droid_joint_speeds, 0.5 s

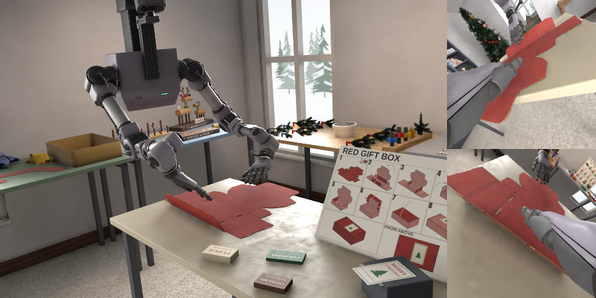R joints 33 -12 72 18 -105 -85, 542 -110 812, 2 -16 -99, -12 98 -16, 29, tips 55 104 74, 30 143 97, 5 153 102, -20 145 97, -44 123 85. L joints -11 35 102 81 -56 -63, 410 302 753, 18 -25 -95, -55 78 -31, 28, tips 56 -104 74, 30 -140 101, 5 -153 102, -20 -145 98, -45 -123 84. Torso joints 442. Base. Camera 1923 -696 1366, -85 48 -23, 51 86 -9

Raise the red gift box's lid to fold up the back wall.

[0.00, 0.02, -0.22, 0.00, 0.21, -0.08, 0.70, 0.000, 0.000, 0.000, 0.000, 0.000, 0.000, 0.000, 0.000, 0.000, 0.000, 0.000, 0.000, 0.000, 0.000, 0.000, 0.07, 0.40, -0.51, 0.71, -0.04, -0.55, 0.71, 0.000, 0.000, 0.000, 0.000, 0.000, 0.000, 0.000, 0.000, 0.000, 0.000, 0.000, 0.000, 0.000, 0.000, 0.000, 0.000, 0.000, 0.000, 0.000]
